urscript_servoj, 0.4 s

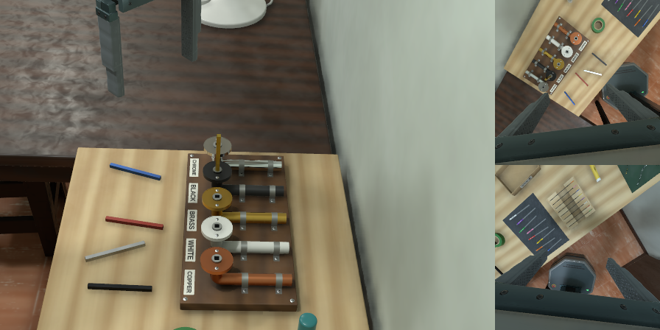R joints 109 10 -83 80 -73 102 -107, 602 21 248, 0 0 -100, 0 -100 0, 128. L joints 21 127 -2 112 130 -95 16, 342 511 333, 1 -1 -100, -1 -100 1, 123. Torso joints 573. Camera 1007 -49 922, -49 57 -66, 72 69 6
servoj([1.8942, 0.1784, -1.4544, 1.4049, -1.2808, 1.7874, -1.8643]) # right
rq_move(0) # right
servoj([0.3705, 2.2099, -0.0292, 1.9604, 2.2756, -1.6555, 0.2861]) # left
rq_move(10) # left
set_torso([0.573])

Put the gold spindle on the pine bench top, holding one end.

servoj([1.8940, 0.1800, -1.4543, 1.4063, -1.2806, 1.7874, -1.8636]) # right
servoj([0.8112, 2.1084, -0.4571, 2.0063, 2.1628, -1.5178, 0.0121]) # left
rq_move(50) # left
